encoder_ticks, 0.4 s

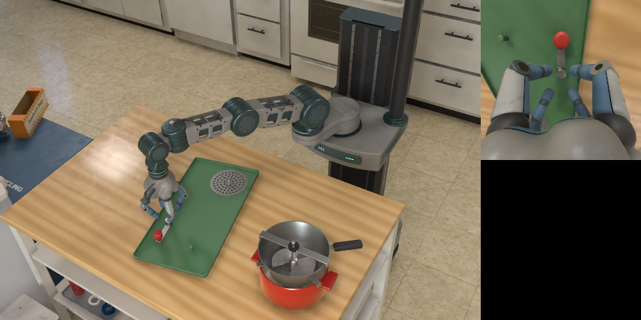R joints 18 9 67 26 -6 86 102, 709 -292 71, 2 0 -100, -54 -84 -1, 50, tips 0 -34 157, 34 0 157, 0 34 157, -34 0 157. Torso joints 592. Base. Camera 1554 634 1359, -60 -44 -67, -54 84 -6
2251,2153,2811,2344,1983,3028,3204,50,0,-34,157,34,0,157,0,34,157,-34,0,157,592,0,0,2048

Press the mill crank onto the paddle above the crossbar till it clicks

2237,2169,2812,2360,1998,3010,3186,44,0,-30,157,30,0,157,0,30,157,-30,0,157,592,0,0,2048
